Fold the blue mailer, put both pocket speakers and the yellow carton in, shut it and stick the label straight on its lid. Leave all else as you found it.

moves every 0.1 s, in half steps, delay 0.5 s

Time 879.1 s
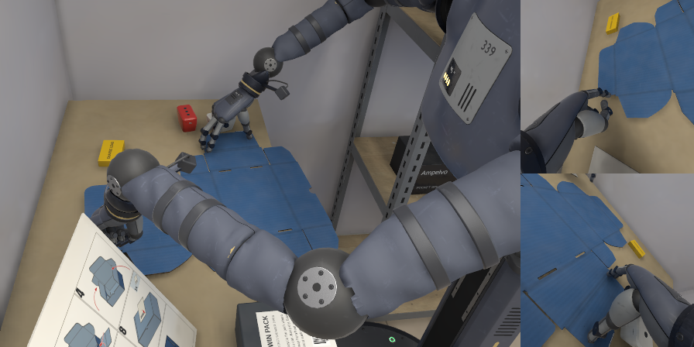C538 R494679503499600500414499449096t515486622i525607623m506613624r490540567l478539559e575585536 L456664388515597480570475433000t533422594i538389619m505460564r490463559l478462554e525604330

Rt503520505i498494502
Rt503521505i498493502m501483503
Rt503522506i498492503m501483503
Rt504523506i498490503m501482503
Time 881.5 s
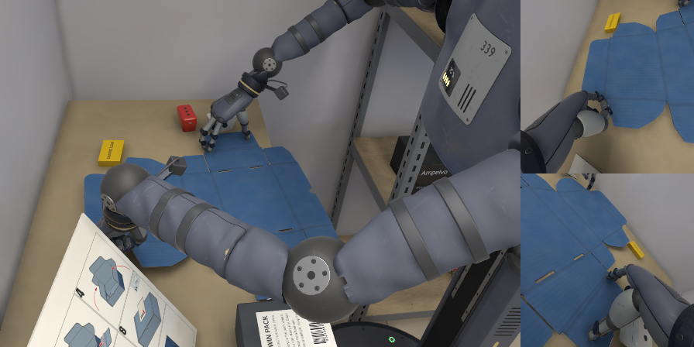C538 R493678502498600499414498449096t515488623i523601626m506607626r490540567l478539559e575585536 L459667393528595490572472436000t533422594i522392622m505460564r490463559l478462554e525606337

L502502515i510499499
Rm501481500 L505500518499506501500i511499499
Rt503520504 L512492522492510509500i511499499
L521486525485512516500i512499499
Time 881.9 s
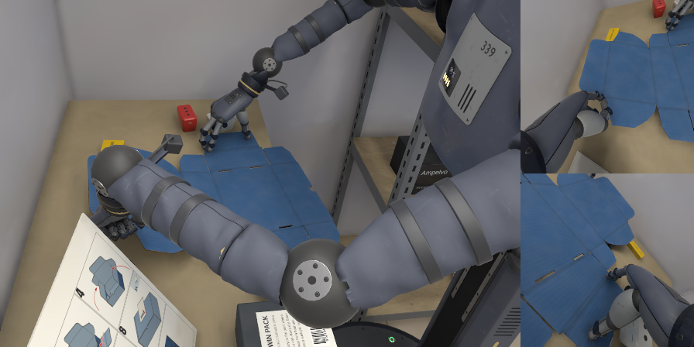C538 R493678502498600499414498449096t515488623i523600626m506607626r490540567l478539559e575585536 L462657394535594496570471435000t533422594i524390621m505460564r490463559l478462554e524603333

L525484526484512520500i512499499
Rt503520504 L525488526486510517500i513499498
L518496525492510509500i513498498
Ri499492501
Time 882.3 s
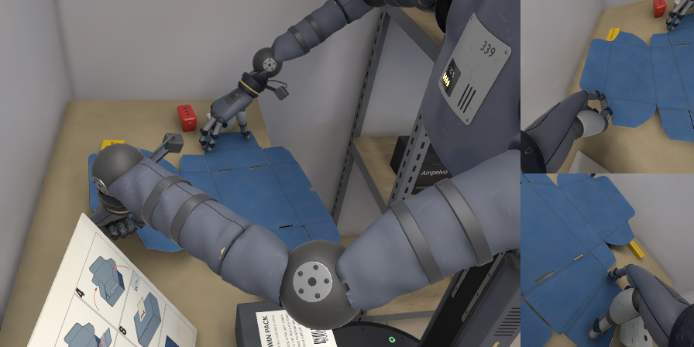C538 R493678502498600499414498449096t515488623i523600626m506606625r490540567l478539559e575585536 L462657394533594494570471435000t533422594i526390621m505460564r490463559l478462554e524603333

Rm502481500 L506506520i512496497
Li511495497
Ri499489502
Ri499489503 Li510493496
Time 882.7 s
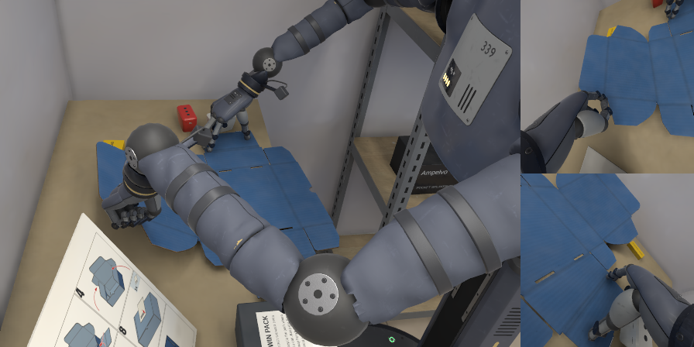C538 R493678502498600499414498449096t515488623i523600626m506606625r490540567l478539559e575585536 L465653394519597484573475436000t533422594i528393622m505460564r490463559l478462554e526604329

Li510493496
Ri499490502 Li510493496
Ri499492501 Li510493496
Rt503519504i499493501 Li510492496
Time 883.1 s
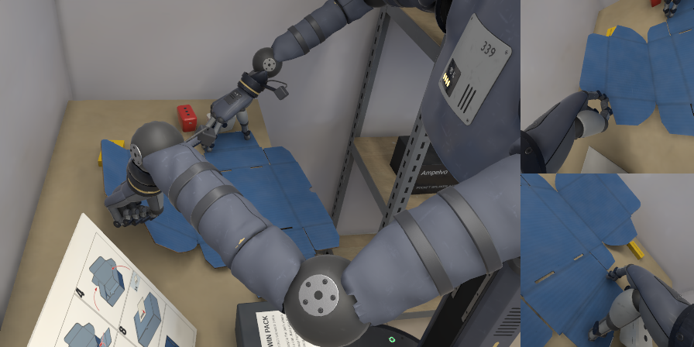C538 R493678502498600499414498449096t515487623i523600625m506606625r490540567l478539559e575585536 L465653395518597483572475435000t533422594i530393623m505460564r490463559l478462554e526604329

hold
Rt503518504i499491502 Li509492496
Rt503517504 L495510509499506499500i509492495
Rm502482501 L471520484496506502500
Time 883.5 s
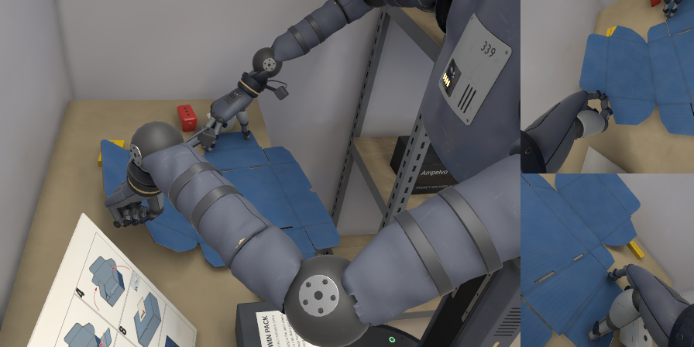C538 R493678502498600499414498449096t515488623i523600626m506606625r490540567l478539559e575585536 L465653395518597483572475435000t533422594i530392622m505460564r490463559l478462554e526604328

Rt503516504i499492502 L454540465494506503500i508493495
L449570469i506497497
Rt502515504m501482501 L458590486i502499499
L476588505i494505503
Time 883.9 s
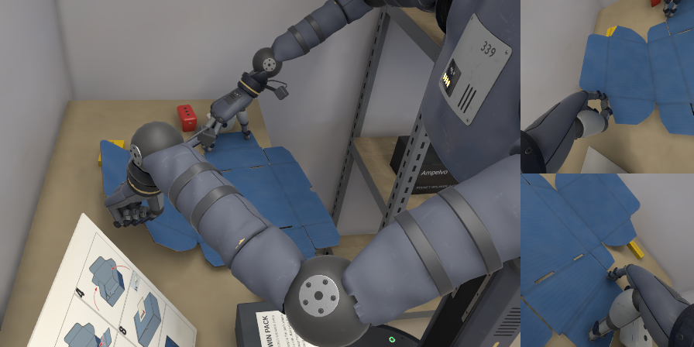C538 R493678502498600499414498449096t515488623i523600626m506606625r490540567l478539559e575585536 L465653394518597483572475435000t533422594i530390622m505460564r490463559l478462554e526604328

Ri498492501 L492566512500500500500i492505504
Rt501514503i498493501 L497536509i492506504
Rm500482501 Li495504502
Ri497493502 L496502504
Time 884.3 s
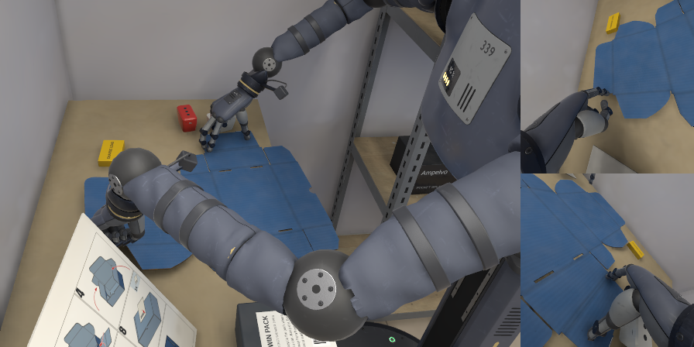C538 R493678502498600499414498449096t516488623i524600626m507606625r490540567l478539559e575585536 L457664388516597480571475434000t533422594i539383617m505460564r490463559l478462554e525604330

Ri497492502 L496502507
L496502507499500499500i499500500
Ri498494501
Rt501514504
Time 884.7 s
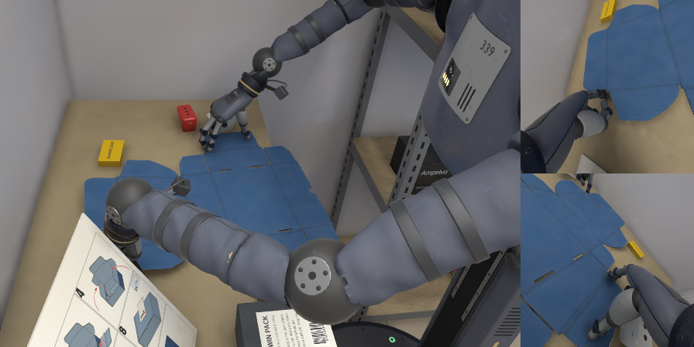C538 R493678502498600499414498449096t516487623i524600626m507606625r490540567l478539559e575585536 L455675389517597481571475434000t533422594i531389621m505460564r490463559l478462554e526607337

Rt501512503i498495501
hold
Ri498495501
L502504510503498497500
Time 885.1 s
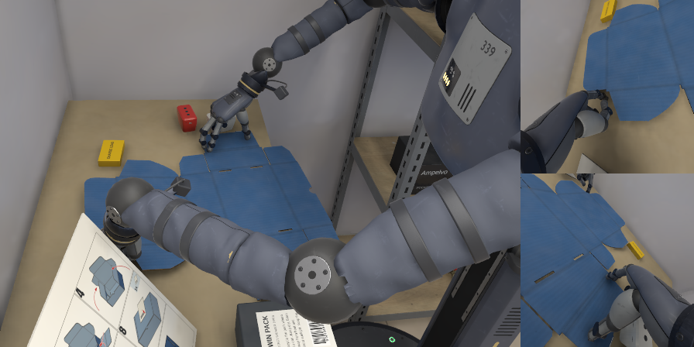C538 R493678502498600499414498449096t515487623i523600626m506606625r490540567l478539559e575585536 L455675389517597480571474434000t533422594i529390621m505460564r490463559l478462554e526607337

Ri499496501 L509508519504494493500
Rm501483501 L512508525507494490500
L511502527507498490500
L506492522505500489500
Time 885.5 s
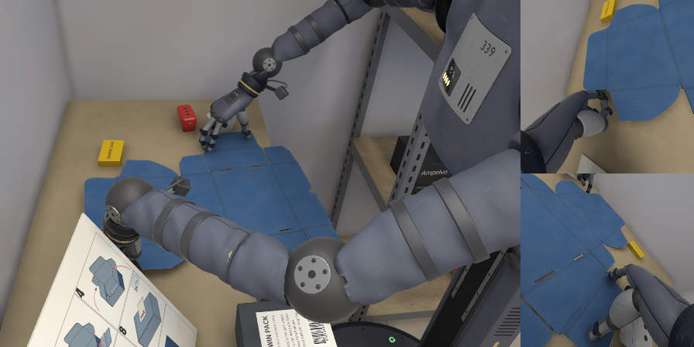C538 R493678502498600499414498449096t515487623i523600626m506606625r490540567l478539559e575585536 L455675389517597480571474434000t533422594i529390621m505460564r490463559l478462554e526607337

Rt501511503 L506476520505500491500
Ri499497500 L506458517505502491500i503499500
L508448515507504490500i504498499e490482485
Ri499498500 L510442515508502488500i505497499e489480482
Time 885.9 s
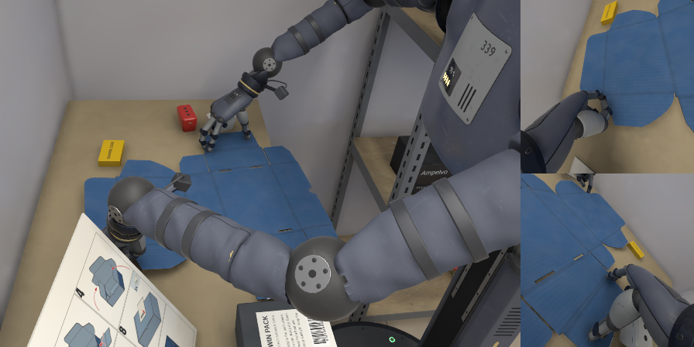C538 R493678502498600499414498449096t515487623i523600626m506606625r490540567l478539559e575585536 L457675392522596485572474436000t533422594i527390621m505460564r490463559l478462554e526608338

L515438514511502485500i506497499
Ri499497501 L516434512514504483500i506497499
Rt501511503i499496501m501484501 L519434509515506478500i506498499
Ri499495502 L529436508515510478500i505500500
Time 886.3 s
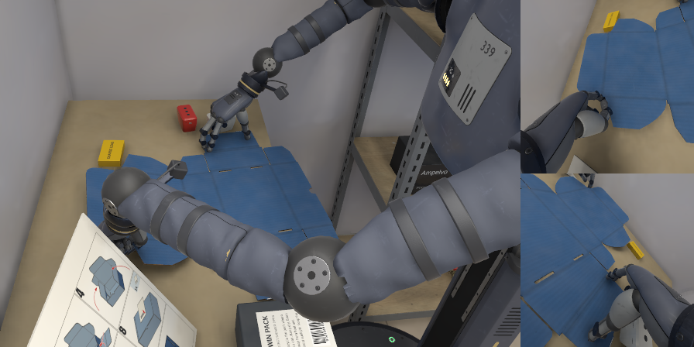C538 R493678502498600499414497449096t515487623i523600626m506606625r490540567l478539559e575585536 L459669393528595490571472436000t533422594i524392622m505460564r490463559l478462554e526607338

Rt501510503 L543438510515512484500
Ri499494501 L559444516514516488500
Ri499495501m501484501 L567450522511520491500
Ri499497500 L546482524510528490500i500502501
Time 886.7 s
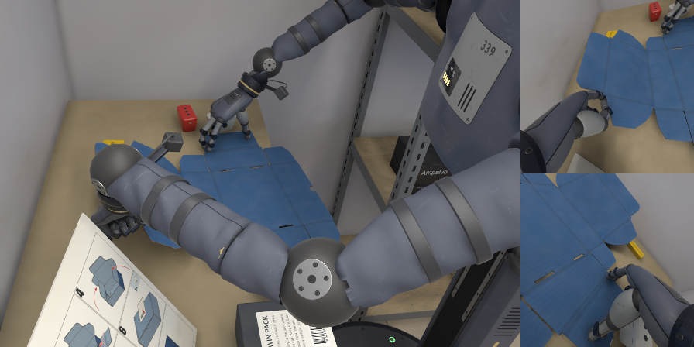C538 R493678502498600499414497449096t515487623i523600626m506606625r490540567l478539559e575585536 L463655395538593498568471432000t533422594i529389621m505460564r490463559l478462554e524603334

L506534522507534487500i500502500
Rt502510503 L485574525504534487500i500502500
Ri499495501 L487590526504530490500i500501500
Rt502511503i499496501m501485501 L497596527505524494500
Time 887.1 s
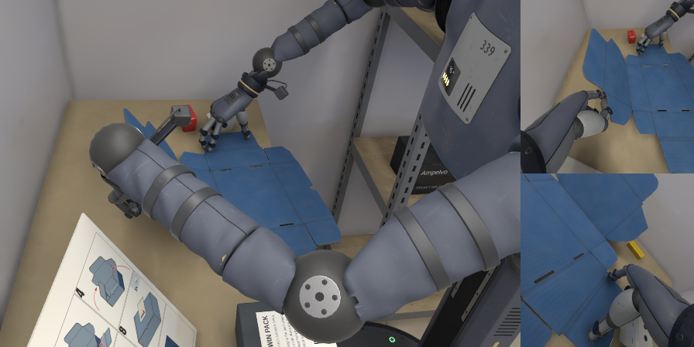C538 R493678502497600499414497449096t515487623i523600626m506606625r490540567l478539559e575585536 L474642397547588503558472423000t533422594i532388621m505460564r490463559l478462554e525603329

L504598531510518495500t500499501i501499500
Ri498495501 L510592531514514497500i499500500e495496567
Ri498494501 L519586532518508498500i499500500e502502545
L525564532518502501500e513516509
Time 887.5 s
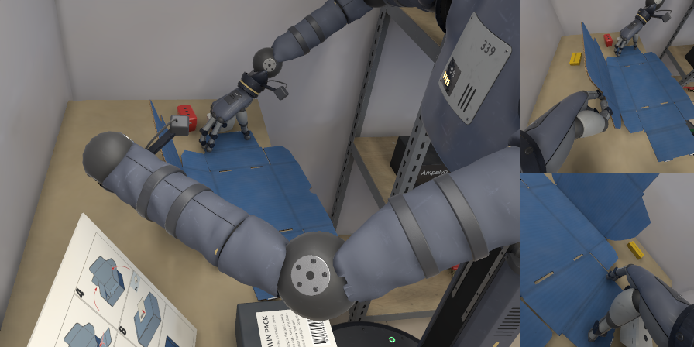C538 R493678502497600499414497449096t515487623i523600626m507606625r490540567l478539559e575585536 L477649400554584496537473411000t533422594i529391622m505460564r490463559l478462554e524603335

Ri498493502 L531520529513498504500
Rt502512503 L533482526509496505500t500501501
Ri498492502m500486501 L542470525507494510500i503499500
Rt503511503 L555472532508494515500i504498499
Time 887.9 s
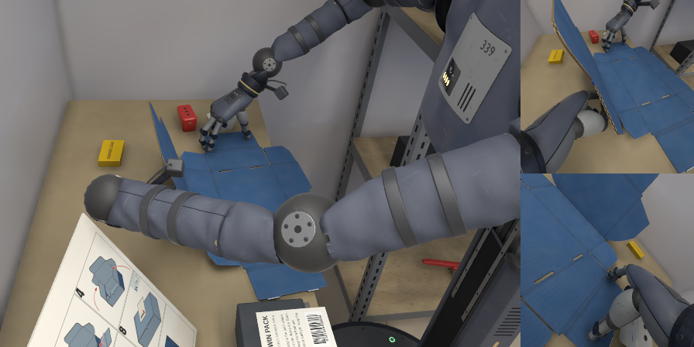C538 R493678502498600499414497449096t515487623i524600626m507606625r490540567l478539559e575585536 L479668406557582498524481405000t533422594i528391621m505460564r490463559l478462554e522602351

L566478535505496521500
Rt504511503i498493501 L566488532499498527500t501501501i505498499
Ri498494501 L560496529493500531500
Rt505510503m500487501 L558502529487504532500i505498499e514504467
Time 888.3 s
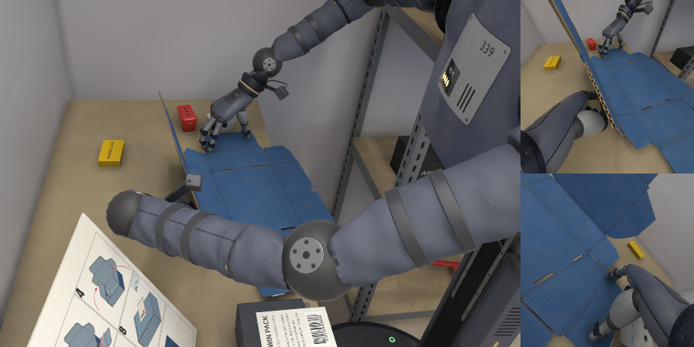C538 R493678502497600499414497449096t513487622i523599626m507606625r490540567l478539559e575585536 L485670411554584507527491404000t532421594i526392622m505460564r490463559l478462554e526608345

L553506528485504527500i505498499e508500483
Ri498493501 L542520523487504520500i505498499
Rt506510503 L530532517489504512500
L520542513495502506500i503498499
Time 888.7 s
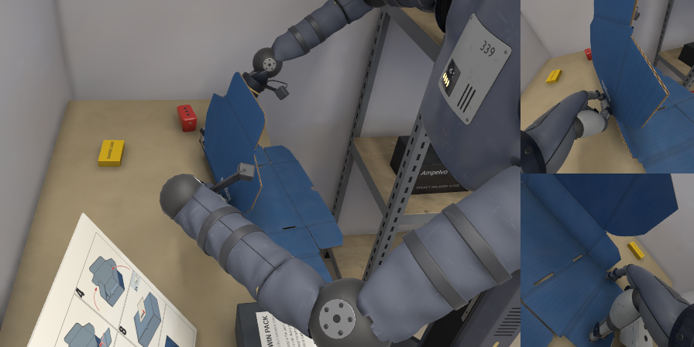C538 R493678502497600499414497449096t513486622i523599626m506605625r490540567l478539559e575585536 L497666416538592510532497405000t533422595i527391622m505460564r490463559l478462554e534615329

Ri498491502m501488501 L513546509
Rt507509503i498490503 L516556507i502501500
Rm501488501 L517558508491504497500i503503501
Ri499492502 L517548508i505510504
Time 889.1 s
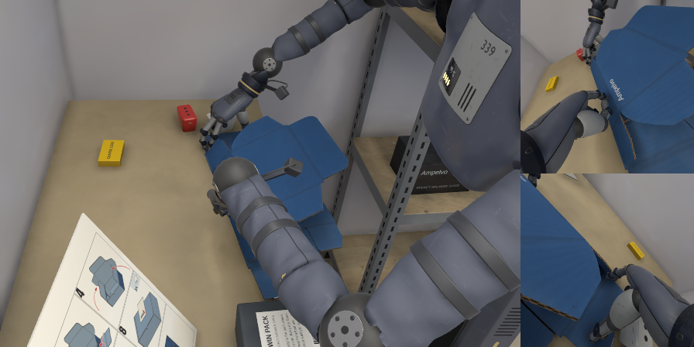C538 R493678502497600499414497448096t513486622i523600626m506605625r490540567l478539559e575585536 L507668419520598501531494405000t533422595i531390621m505460564r490463559l478462554e537616325

Ri499494501m501489501 Li505514507
Rt508509503i499496501 Lt499500500i508518509
Ri499497500 Li506519510
Ri499498500m501490501 L514530505i510523510
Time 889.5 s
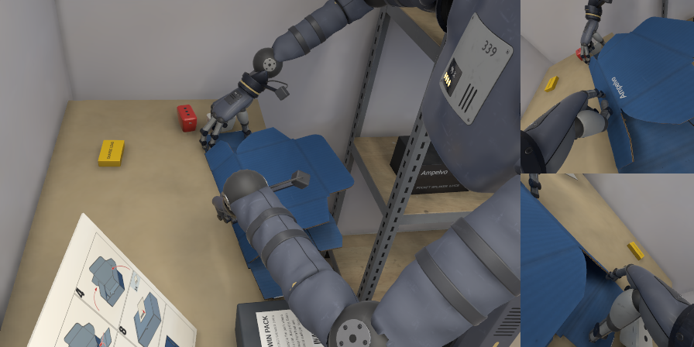C538 R493678502497600499414497448096t513486622i523599626m506605625r490540567l478539559e575585536 L507673420517598505533499406000t533422595i526379616m505460564r490463559l478462554e540618325

Rt508509502i499500499 L513536504i510525511
Rt508509502i500502499 L510542504i510527511
Ri500503498 L511544502i508528511
Rt508508502i500504498m500490501 L513548501i507529511
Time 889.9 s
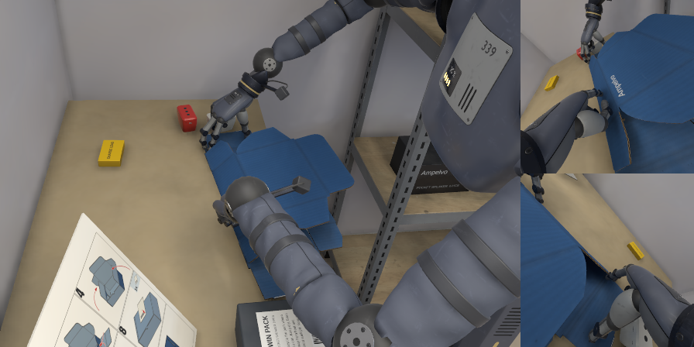C538 R493678502497600499414497448096t513486622i523599626m506605625r490540567l478539559e575585536 L508675421516598506534500406000t533422595i523374613m505460564r490463559l478462554e541620325

Ri500505498 L511550500i506531511
Rt508507502i500506498 L513552501i504533511
Ri500506498 Li503535511
Rt509506502i500507498 L520546502i502537511
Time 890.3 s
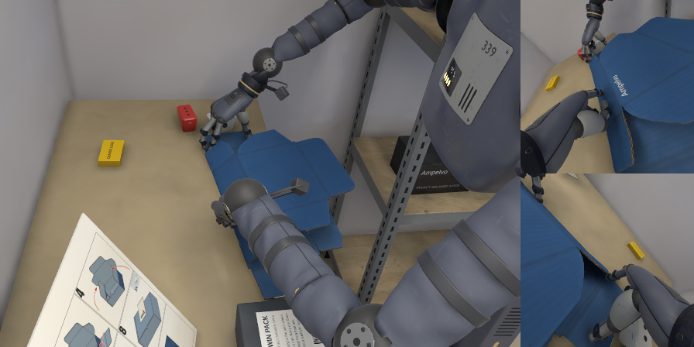C538 R493678502497600500414498448096t514486622i523599626m507606625r490540567l478539559e575585536 L507676421516598508534502406000t532422595i528376615m505460564r490463559l478462554e542620325

Rt509506501i500507497m499489502 Li502538511
Rt509505501i500508497 Li501539511
Li500540510
Li500542510
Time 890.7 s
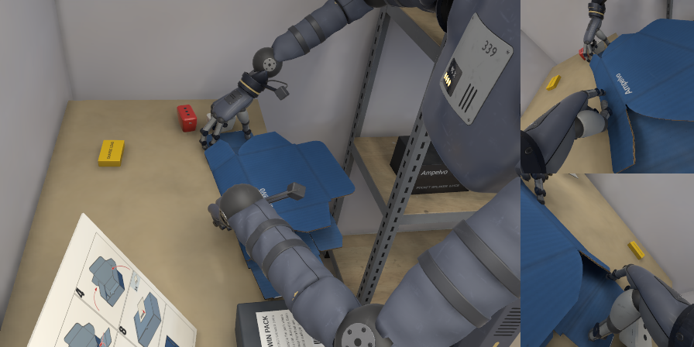C538 R493678502498600500414498448096t514487622i523601626m507607625r490540567l478539559e575585536 L505677421516598509535503406000t532422595i531377615m505460564r490463559l478462554e542620325

Ri500498501 Li499543510
Rt507504501i500497502m498488503 Li499543510
Li499541510
Rt506504500i500497501m497488503 Li499542509
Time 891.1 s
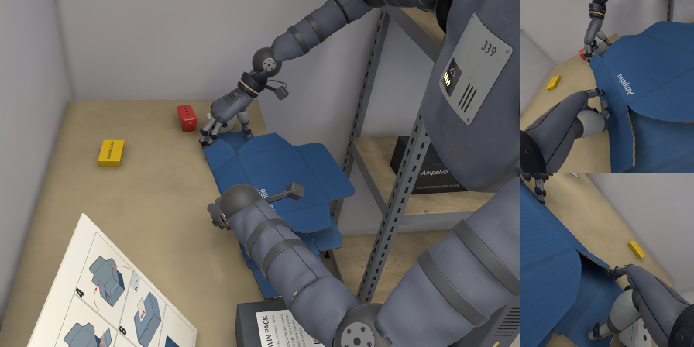C538 R493678502498600500415499448096t515487622i524608623m508607625r490540567l478539559e575585536 L505677421516598510535504406000t532422595i531379616m505460564r490463559l478462554e542620326

Rt505504500 Li499541509
hold
Rt501505501i500498501
Rt504505501
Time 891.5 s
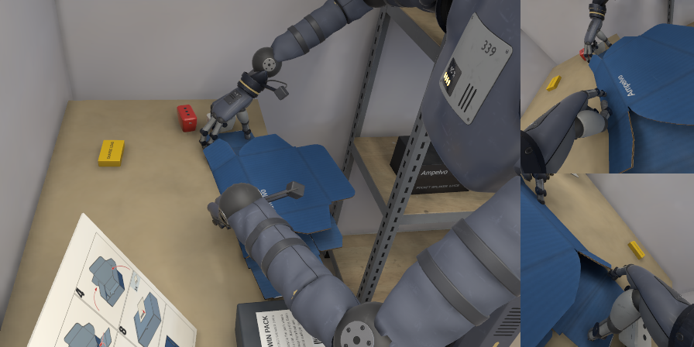C538 R493678502498600501415499448096t515487622i523608623m508607625r490540567l478539559e575585536 L505677422516598510535504406000t532422595i531380617m505460564r490463559l478462554e542620326

Ri501498501
Rm498489503
R513536507t506505502
Rt504505502 L521546492
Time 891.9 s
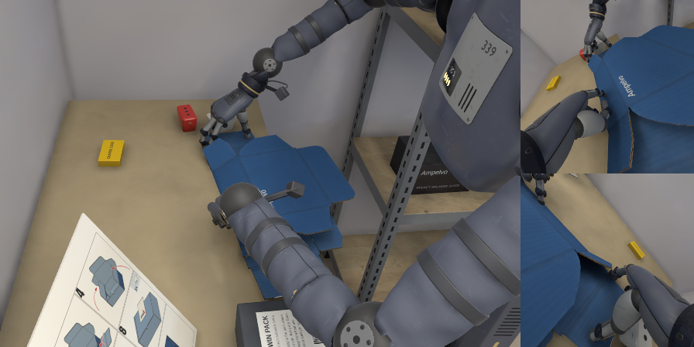C538 R493678502497600500415498448096t514487621i523606624m507606625r490540567l478539559e575585536 L505677422516598510535504406000t532422595i531381617m505460564r490463559l478462554e542620326

Li498541509
Rt506505502
Rt501506502
Rm498490503
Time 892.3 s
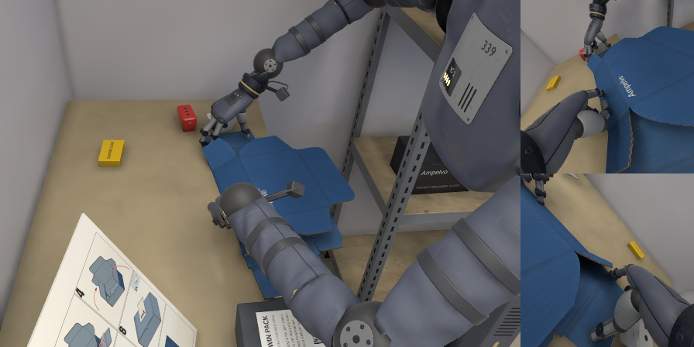C538 R493678502497600500414497448096t513487621i523606624m506606625r490540567l478539559e575585536 L505677422516598510535504406000t532422595i531381617m505460564r490463559l478462554e542620326

Rt506505502
Rt505505502
Rt504505502i501500500m499490502
Rt506505502
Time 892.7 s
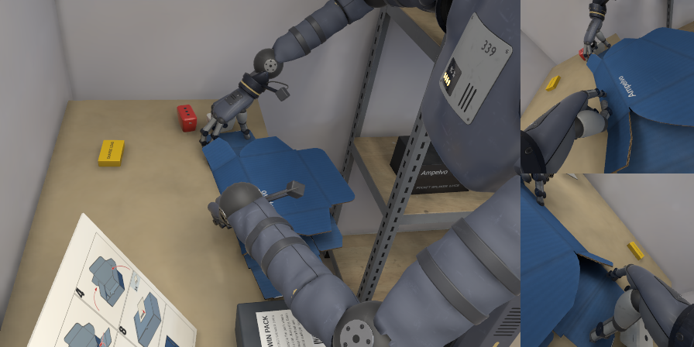C538 R493678502496600500414497448096t513487621i524605624m506606625r490540567l478539559e575585536 L505677422516598509535503406000t532422595i530381617m505460564r490463559l478462554e542620326

hold
Rt505505502
Rm499491502
Rt506505501
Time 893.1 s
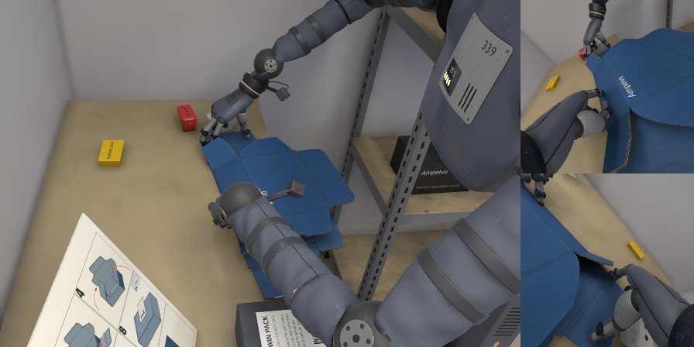C538 R493678502496600500414497448096t512487621i524605624m506606626r490540567l478539559e575585536 L505677422516598509535503406000t532422595i530381617m505460564r490463559l478462554e542620326

Rt505505502
Rt501505501
Rt504505502 L519538491
Rt506505502i499500500 L519506491480508492500
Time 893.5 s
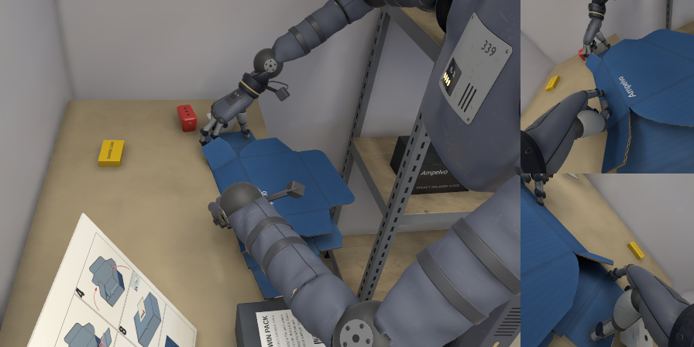C538 R493678502497600500414497448096t513487621i524605624m506606625r490540567l478539559e575585536 L505677422516598509534503406000t532422595i530381617m505460564r490463559l478462554e542620326

Rt504505502 L518474489484508493500i499541509
Rt506505502 L512462493489508495500i500536506
Rt504505502m498492503 L497462494494506495500i500523501
Rt505505502 L466466493500502494500i501507500
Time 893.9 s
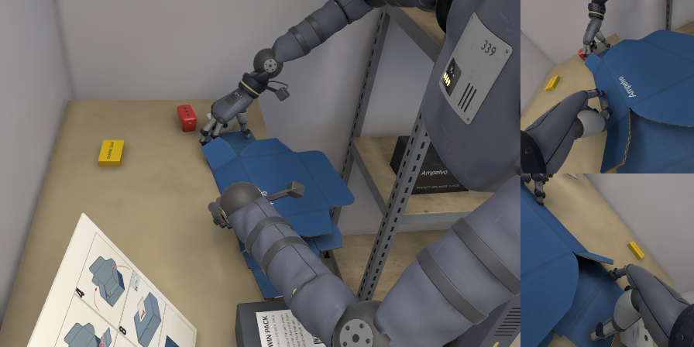C538 R493678502497600500414497448096t513487621i524606624m506606625r490540567l478539559e575585536 L505677422516598509534503406000t532422595i530381617m505460564r490463559l478462554e542620326

Rt504505502 L443478488504500496500t500498498i502501500
Rt506504501 L439492487505500494500i501484499
Rt505505501 L444502483507500493500t500498498i502478497
Rt506504501 L453512478507500490500i499479496
